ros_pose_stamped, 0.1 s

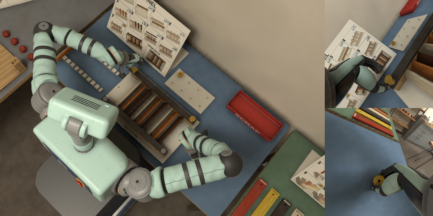R 358 -300 834, 28 12 -95, -52 -82 -25, 2, tips 13 31 104, 20 47 104, 5 45 104. L 458 184 944, 0 0 -100, -97 22 0, 38, tips 13 -14 104, 20 -65 105, 5 -65 105. Base. Camera 6 -306 2305, 27 18 -95, 67 -74 5
right_pose: {position: {x: 0.3578, y: -0.3003, z: 0.8341}, orientation: {x: -0.946, y: 0.287, z: -0.117, w: 0.097}}
right_gripper: {position: 0.0025}
right_thumb: {thumb_x: 0.0130, thumb_y: 0.0311, thumb_z: 0.1039}
right_index: {index_x: 0.0199, index_y: 0.0470, index_z: 0.1045}
right_middle: {middle_x: 0.0053, middle_y: 0.0453, middle_z: 0.1043}
left_pose: {position: {x: 0.4577, y: 0.1841, z: 0.9438}, orientation: {x: 0.623, y: -0.783, z: -0.002, w: 0.000}}
left_gripper: {position: 0.0383}
left_thumb: {thumb_x: 0.0129, thumb_y: -0.0139, thumb_z: 0.1044}
left_index: {index_x: 0.0199, index_y: -0.0649, index_z: 0.1052}
left_middle: {middle_x: 0.0053, middle_y: -0.0649, middle_z: 0.1051}
base: {forward: 0.0000, left: 0.0000, turn_left: 0.000}

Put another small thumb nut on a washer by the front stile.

right_pose: {position: {x: 0.3577, y: -0.3008, z: 0.8348}, orientation: {x: -0.946, y: 0.286, z: -0.117, w: 0.097}}
right_gripper: {position: 0.0043}
right_thumb: {thumb_x: 0.0130, thumb_y: 0.0300, thumb_z: 0.1039}
right_index: {index_x: 0.0199, index_y: 0.0481, index_z: 0.1045}
right_middle: {middle_x: 0.0053, middle_y: 0.0463, middle_z: 0.1042}
left_pose: {position: {x: 0.4573, y: 0.1838, z: 0.9433}, orientation: {x: 0.623, y: -0.783, z: -0.002, w: 0.000}}
left_gripper: {position: 0.0380}
left_thumb: {thumb_x: 0.0127, thumb_y: -0.0136, thumb_z: 0.1044}
left_index: {index_x: 0.0201, index_y: -0.0648, index_z: 0.1045}
left_middle: {middle_x: 0.0054, middle_y: -0.0651, middle_z: 0.1054}
